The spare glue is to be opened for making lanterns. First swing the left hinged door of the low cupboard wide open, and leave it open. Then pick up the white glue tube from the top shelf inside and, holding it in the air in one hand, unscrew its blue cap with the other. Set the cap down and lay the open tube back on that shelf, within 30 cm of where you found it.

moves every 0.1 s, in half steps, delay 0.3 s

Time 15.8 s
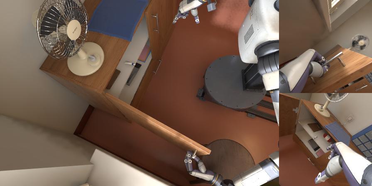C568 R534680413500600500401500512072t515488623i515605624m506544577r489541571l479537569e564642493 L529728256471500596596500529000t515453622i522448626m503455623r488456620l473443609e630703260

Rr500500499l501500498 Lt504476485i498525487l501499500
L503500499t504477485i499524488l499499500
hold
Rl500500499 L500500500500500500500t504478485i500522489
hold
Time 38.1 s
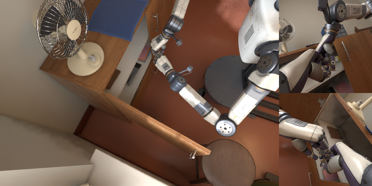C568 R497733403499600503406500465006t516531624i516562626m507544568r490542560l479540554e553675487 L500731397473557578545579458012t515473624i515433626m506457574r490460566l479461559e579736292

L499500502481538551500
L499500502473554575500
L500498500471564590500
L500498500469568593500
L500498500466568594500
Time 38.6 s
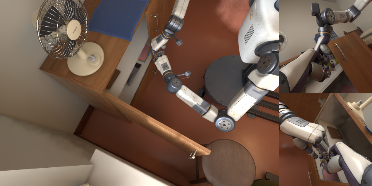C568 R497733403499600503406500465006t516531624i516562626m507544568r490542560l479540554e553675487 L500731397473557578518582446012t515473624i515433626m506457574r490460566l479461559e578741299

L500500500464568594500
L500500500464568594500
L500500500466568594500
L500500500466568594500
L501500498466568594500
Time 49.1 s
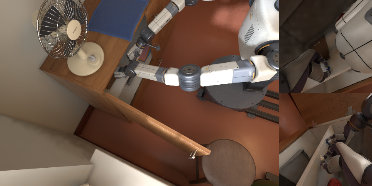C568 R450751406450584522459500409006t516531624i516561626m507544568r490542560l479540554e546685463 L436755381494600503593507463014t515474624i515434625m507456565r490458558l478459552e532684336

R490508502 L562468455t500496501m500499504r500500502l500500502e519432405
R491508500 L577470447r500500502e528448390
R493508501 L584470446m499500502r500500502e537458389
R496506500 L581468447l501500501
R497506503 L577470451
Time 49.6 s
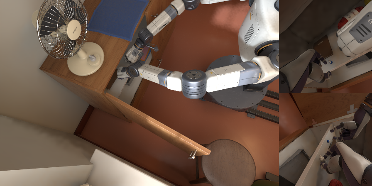C568 R447753407450584522459500409006t516531624i516561626m507544568r490542560l479540554e546689460 L445746374493600503593508464016t515475624i515431626m507457572r490459564l478460558e533671322

L565476457m500500501
L552482467l500501501e535502437
L538488473
L522492486
hold
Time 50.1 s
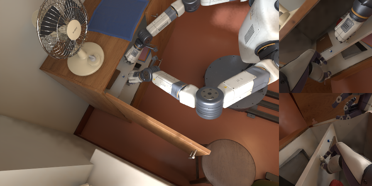C568 R446754407450584522460500409006t516532624i516561626m507544568r490542560l479540554e547691458 L464739362493600503593508464016t515475625i515432626m506457574r490459566l479460559e544662296

hold
hold
hold
Rt500502499i500498499
Rt500501500i500500501
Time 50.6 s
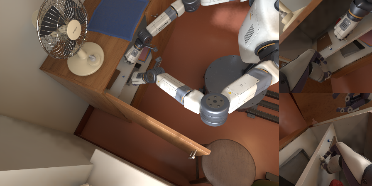C568 R446754407450584522459500409006t516532624i516561626m507544568r490542560l479540554e547691458 L467737360493600503593507464016t515475625i515432626m506457574r490459566l478461560e547663292

Rt500498500i500502500
Rt500495500i500504500
Rt500490500i500509499m500500502r500500501l500500501
Rt500492500r500500502l500500502
Rt500496500m500500502l500500503
Ri499501500m499500504r500500502l500500502
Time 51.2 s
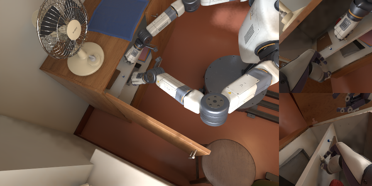C568 R446755407450584522459500409009t515530624i516564626m507544568r490542560l479540554e547691458 L467738360494600503593507464016t515475625i515432626m506457574r490459566l478461560e546663293

R503494497r500500502l500500502
R511486494
R526476492r500500502e496460529
R540472489m500500501l500499501e498444539
R558470489r500499501 L501500498
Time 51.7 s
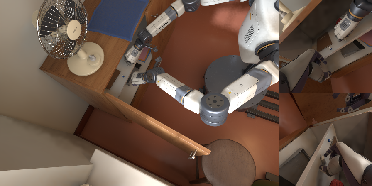C568 R447755407450584522459500409020t515523624i515571626m506543573r490542563l478540558e547691458 L467738360494600503593507464016t515475625i515432626m506457574r490459566l478461560e546663293

R573472489
R583470491r500499501
R590468490
R589468487
R587468487
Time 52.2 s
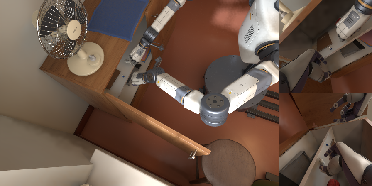C568 R460747404449583522460500408020t515523624i515572626m506543574r490541565l478539559e547675471 L467738360494600503593507464016t515475625i515432626m506457574r490459566l478461560e547663292

R577472489
R563478491e511480525
R549482494
R539486496
R526492496
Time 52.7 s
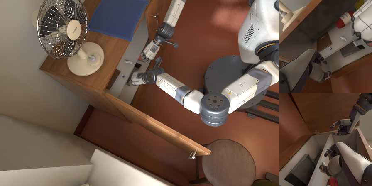C568 R479740402449583522459500409020t515523624i515572626m506543574r490540566l478539559e551671481 L467738360494600503593507464016t515475625i515432626m506457574r490459566l478461560e547663292

R512496497
hold
hold
hold
hold
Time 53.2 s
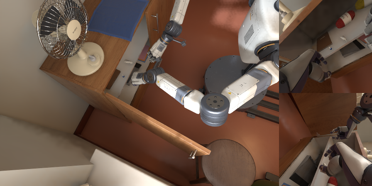C568 R487737401450584522459500409020t515523624i515572626m506543574r490540566l478539559e552669484 L467738360494600503593507464016t515475625i515432626m506457574r490459566l478461560e547663292

hold
hold
hold
hold
hold
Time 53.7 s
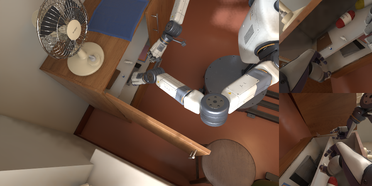C568 R487737401450584522459500409020t515523624i515572626m506543574r490540566l478539559e552669484 L467738360494600503593507464016t515475625i515432626m506457574r490459566l478461560e547663292

hold
hold
hold
hold
hold
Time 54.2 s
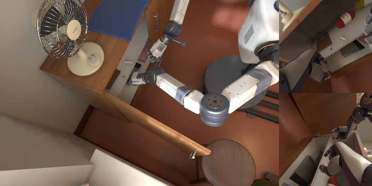C568 R487737401450584522459500409020t515523624i515572626m506543574r490540566l478539559e552669484 L467738360494600503593507464016t515475625i515432626m506457574r490459566l478461560e547663292

done
